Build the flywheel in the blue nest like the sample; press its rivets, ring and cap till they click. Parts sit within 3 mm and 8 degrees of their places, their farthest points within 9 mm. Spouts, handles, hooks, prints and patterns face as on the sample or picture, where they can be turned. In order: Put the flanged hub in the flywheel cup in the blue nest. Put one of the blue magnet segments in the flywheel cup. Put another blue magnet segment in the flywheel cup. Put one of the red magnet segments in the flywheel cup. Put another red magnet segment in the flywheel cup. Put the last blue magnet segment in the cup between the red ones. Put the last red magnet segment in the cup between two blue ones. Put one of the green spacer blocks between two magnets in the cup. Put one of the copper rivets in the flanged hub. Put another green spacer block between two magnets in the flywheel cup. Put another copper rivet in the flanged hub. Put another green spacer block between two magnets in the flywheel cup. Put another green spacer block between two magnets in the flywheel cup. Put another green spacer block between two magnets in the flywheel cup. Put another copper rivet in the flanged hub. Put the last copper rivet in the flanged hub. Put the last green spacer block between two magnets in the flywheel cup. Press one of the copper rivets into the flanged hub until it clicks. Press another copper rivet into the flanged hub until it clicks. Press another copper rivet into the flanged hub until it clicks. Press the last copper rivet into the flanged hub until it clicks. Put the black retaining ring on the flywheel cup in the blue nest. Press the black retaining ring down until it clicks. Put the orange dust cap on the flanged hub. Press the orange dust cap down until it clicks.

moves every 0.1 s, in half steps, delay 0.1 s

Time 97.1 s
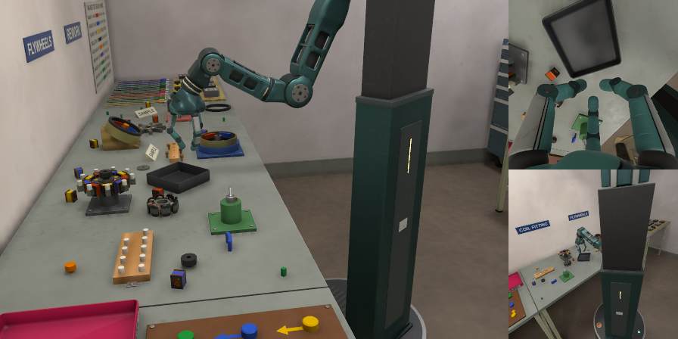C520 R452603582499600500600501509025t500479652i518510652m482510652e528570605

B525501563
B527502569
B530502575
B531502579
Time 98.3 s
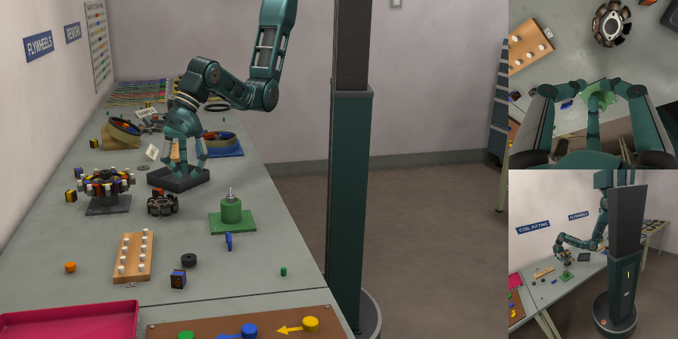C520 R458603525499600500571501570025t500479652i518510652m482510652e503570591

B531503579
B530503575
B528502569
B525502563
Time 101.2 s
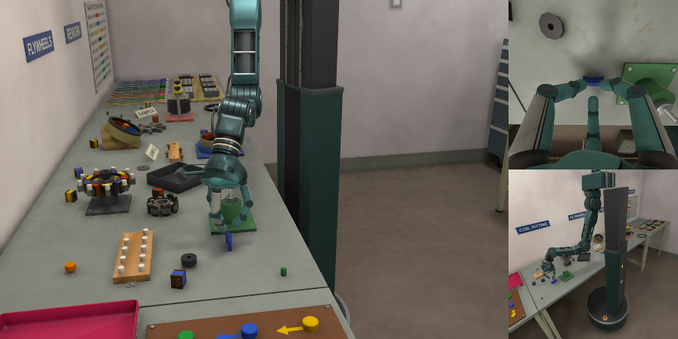C520 R483621493500600500534500594025t500479652i518510652m482510652e493572575

R500530500499502498500
R499536503
R499530503
R500522500
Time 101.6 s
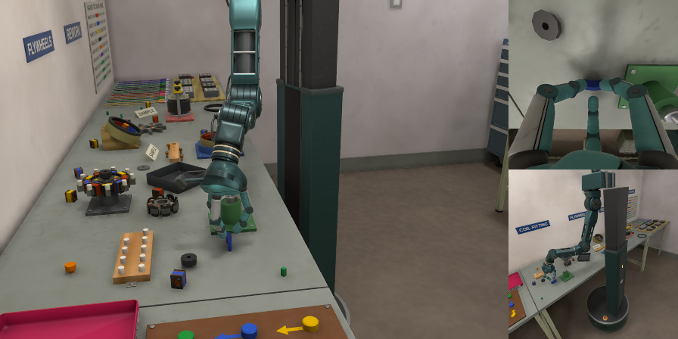C520 R483626493501600500535500594025t500479652i518510652m482510652e493572576

R500516500
hold
hold
hold
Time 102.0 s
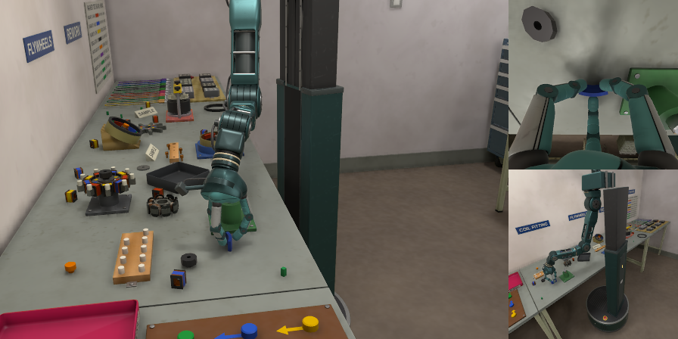C520 R483629493501600500535500594025t500479652i518510652m482510652e493572576

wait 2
Rt500505500i496498500m504498500
hold
Rt500505500i496497500m504497500
Rt500505500i496497500m505497500
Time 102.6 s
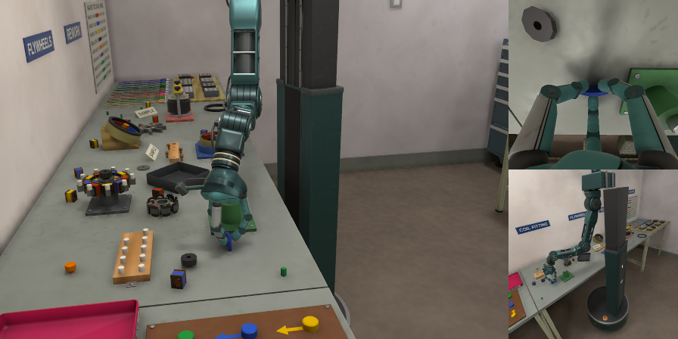C520 R483629493501600500535500594017t500484652i515509653m485509653e493572576

Rt500505500i496497500m501500500
Rt500505500i495497500
Rt500505500i495497500
Rt500505499i495497499
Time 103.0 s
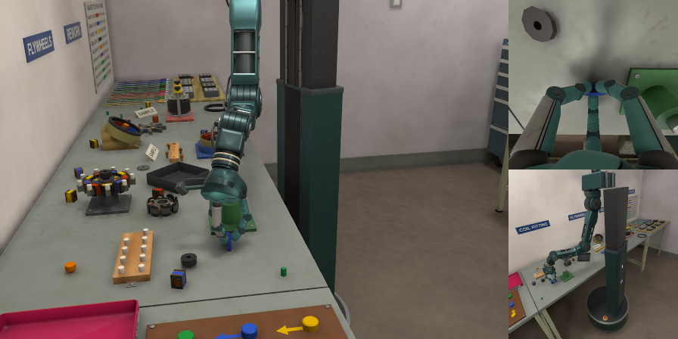C520 R483629493501600500535500594011t500489653i511506653m485509653e493572576

Rt500506499i494497499
Rt500502499i497498498m504497498
Rt500504498i493496496m509495496
Rt500507496i490494493m513493494
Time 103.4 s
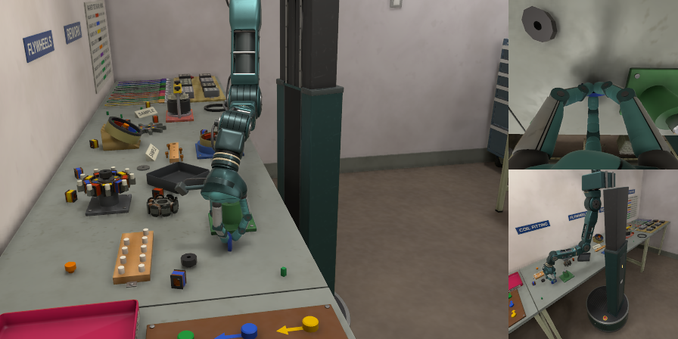C520 R483629493501600500535500594006t500492653i507504653m485509653e493572576

Rt500508495i489494493m513493493
hold
Rt500508496
hold
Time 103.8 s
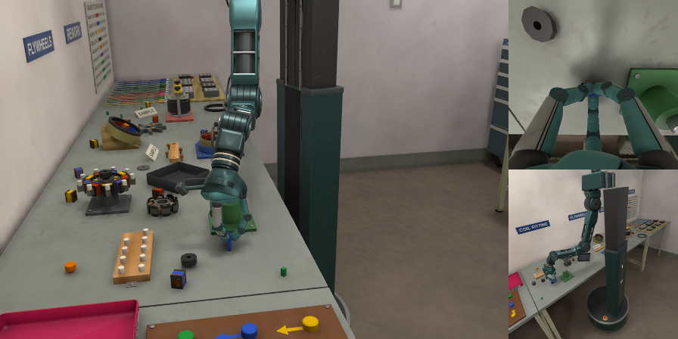C520 R483629493501600500535500594004t500493652i506504652m486508652e493572576

hold
R496476502
R490450502500502500500
R474422506501508502500
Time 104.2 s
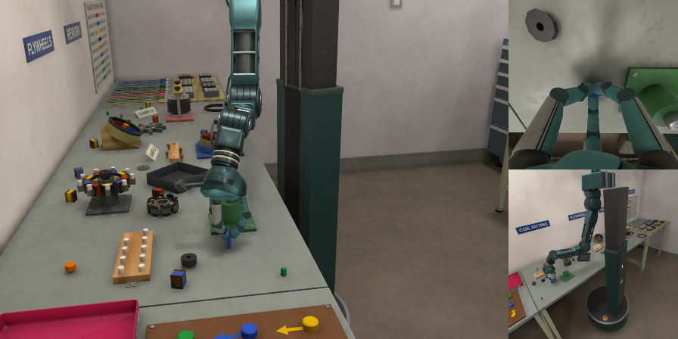C520 R482626493501600500535500594004t500493652i506504652m486508652e493572576

R455410512501516502500
R429422523500524500500
R409448532500532500500
R398468541501536502500
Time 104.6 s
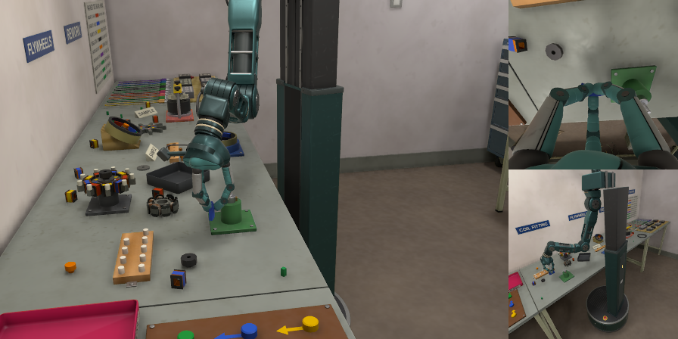C520 R471610497500600499547501588004t500493652i506504652m486508652e490572575

R396474546501538502500
R399478554501538502500
R403478558499538503500
R408478565500538504500
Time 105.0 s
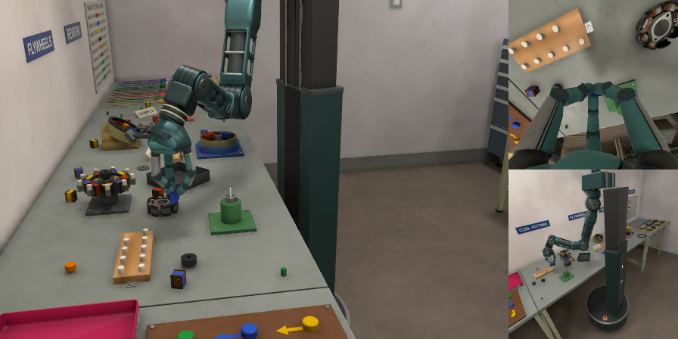C520 R450605507499600499569501573004t500493652i506504652m486508652e485572577

R408478571502538504500
R413478576501540502500
R416478579499540503500
R423484585499540503500
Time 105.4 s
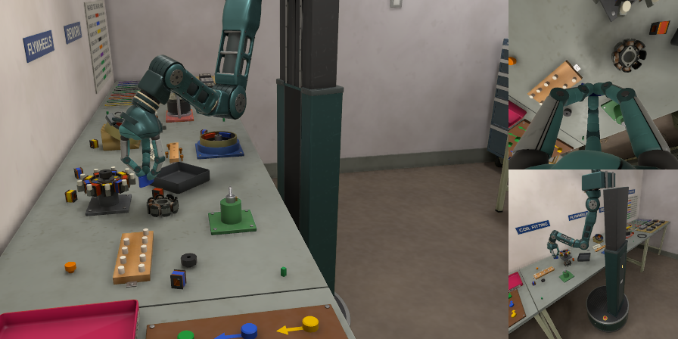C520 R431600522498600499586503550004t500493652i506504652m486508652e480572581

R429492589499540503500
R435496593501540502500
R440498595501540502500
R445500597499540503500
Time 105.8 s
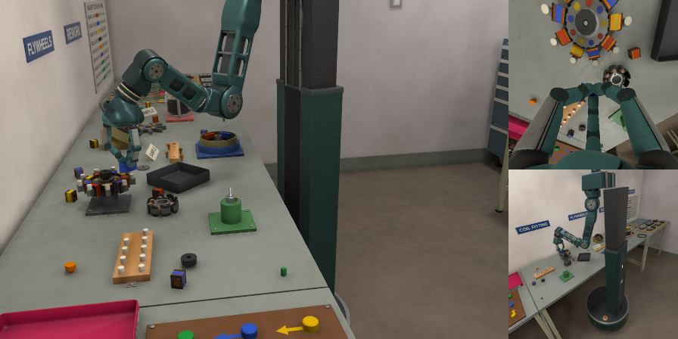C520 R417599541496600499597504524004t500493652i506504652m486508652e477573586

R451502599499540503500
R458500600499540503500
R465498602499540503500
R472498603498540501500
